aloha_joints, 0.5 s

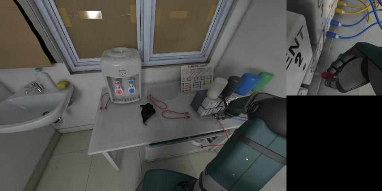R joints 31 26 104 27 58, 563 -259 794, 29 42 -86, 18 -90 -39, 8, tips 14 37 125, 22 60 126, 3 59 126. Torso joints 437. Base. Camera 22 190 1397, 73 15 -66, 20 -98 0
[0.541, 0.449, 1.821, 0.463, 1.020, 0.08, 0.014, 0.037, 0.125, 0.022, 0.060, 0.126, 0.003, 0.059, 0.126, 0.437, 0.000, 0.000, 0.000]

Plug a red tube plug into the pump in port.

[0.529, 0.461, 1.801, 0.471, 1.022, 0.00, 0.017, 0.054, 0.119, 0.020, 0.049, 0.122, 0.004, 0.053, 0.123, 0.437, 0.000, 0.000, 0.000]
